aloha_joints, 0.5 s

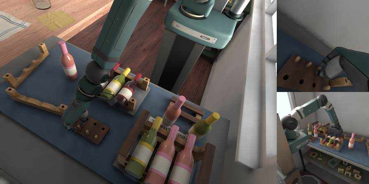R joints 15 62 85 -6 0, 708 -153 852, 4 -1 -100, 97 -25 4, 7, tips 15 31 124, 16 62 125, 6 44 75. Torso joints 718. Base. Camera 839 97 1427, -56 -19 -81, -49 86 13
[0.255, 1.076, 1.479, -0.099, 0.000, 0.07, 0.015, 0.031, 0.124, 0.016, 0.062, 0.125, 0.006, 0.044, 0.075, 0.718, 0.000, 0.000, 0.000]

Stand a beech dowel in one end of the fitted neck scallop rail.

[0.255, 1.082, 1.472, -0.089, 0.000, 0.06, 0.015, 0.034, 0.124, 0.016, 0.061, 0.125, 0.006, 0.044, 0.075, 0.718, 0.000, 0.000, 0.000]
